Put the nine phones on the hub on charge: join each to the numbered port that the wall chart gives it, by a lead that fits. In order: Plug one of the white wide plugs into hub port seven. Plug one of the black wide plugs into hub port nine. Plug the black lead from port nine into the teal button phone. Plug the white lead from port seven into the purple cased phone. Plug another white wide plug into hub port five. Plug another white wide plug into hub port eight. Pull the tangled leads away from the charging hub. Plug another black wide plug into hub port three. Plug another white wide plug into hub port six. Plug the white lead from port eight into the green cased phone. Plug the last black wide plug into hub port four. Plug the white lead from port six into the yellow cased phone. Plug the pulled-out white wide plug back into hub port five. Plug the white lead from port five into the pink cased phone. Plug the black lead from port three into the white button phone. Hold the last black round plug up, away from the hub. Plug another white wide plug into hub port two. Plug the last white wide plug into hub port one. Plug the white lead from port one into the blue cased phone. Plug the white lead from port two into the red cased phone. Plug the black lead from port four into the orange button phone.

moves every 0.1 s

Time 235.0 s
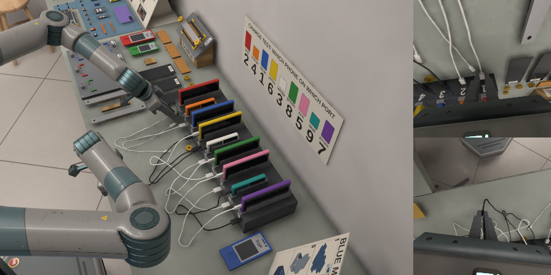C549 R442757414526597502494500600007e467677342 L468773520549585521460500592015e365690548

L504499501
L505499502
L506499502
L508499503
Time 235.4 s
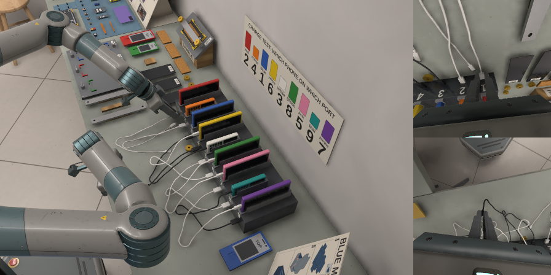C549 R441757414526596502494500600007e467677342 L469773521548585521460500592015e366690547

L509499503
L511499504
hold
hold
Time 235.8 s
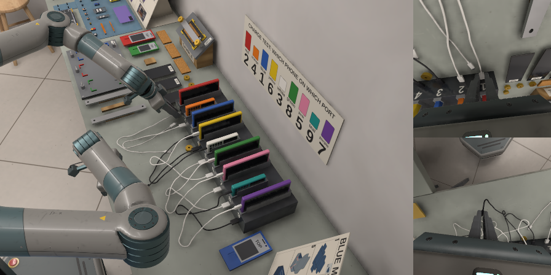C549 R441757414526597502494500600007e467677342 L471773522548585521460500592015e367690546

L502499500
L500499499
L499499498
L498499498
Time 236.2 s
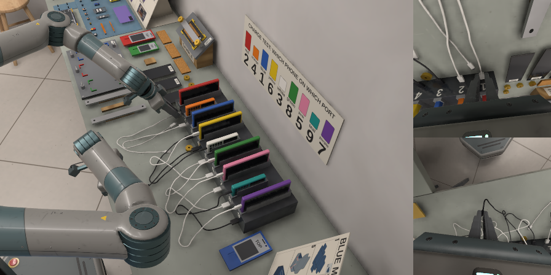C549 R442757414526597502494500600007e467677342 L470773522548585522460500592015e367690547

hold
hold
hold
L499499498
L500499498500501500511
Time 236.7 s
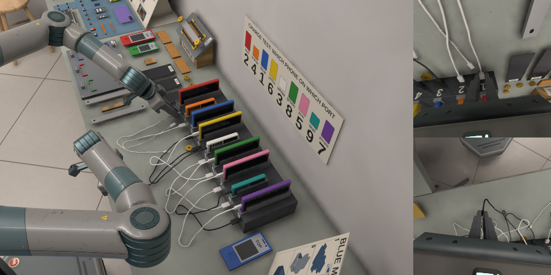C549 R442757414526597502494500600007e467677342 L470773522549585522460500592015e366690547

hold
hold
L499499500
L498497500e503497499
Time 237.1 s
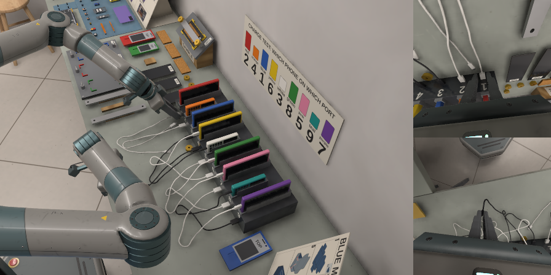C549 R442757414526597502494500600007e467677342 L471773521549585521461500592026e366690547

L494491498e499493502
L489481495
L483470492
L478463487500500500488
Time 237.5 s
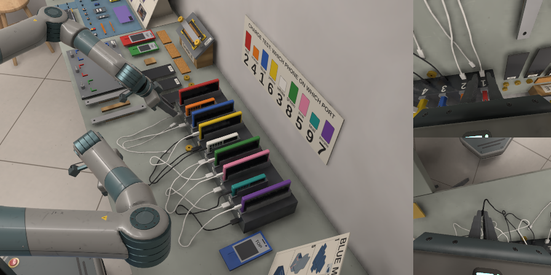C549 R442757414526597502494500600007e467677342 L467767520549584521461500592025e365687548

L477464473499504501500
L478470458499509502500
L481481442499515503500
L485490432499518504500
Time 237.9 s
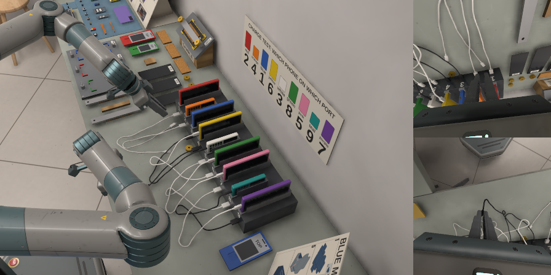C549 R441757414526597502494500600007e467677342 L460758506550585515471500596014e363682550

L487498428499520504500
L489505428499520504500
L490516437499518503500e526506483
L492526449500514503500e523515483
